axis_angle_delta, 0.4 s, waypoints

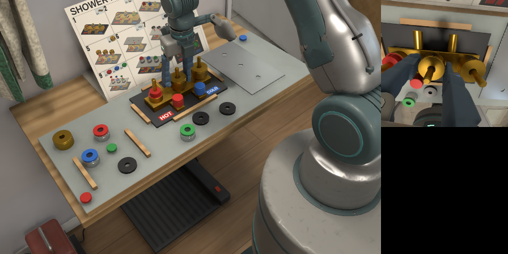R 570 4 79, -1 -1 -100, -17 -98 1, 51. Camera -152 469 773, 57 -38 -73, -58 -81 -4

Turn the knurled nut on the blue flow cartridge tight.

position: -0.7 0.3 0.1; rotation: 0.00 -0.01 -1.00 17.2; gripper: 4.0
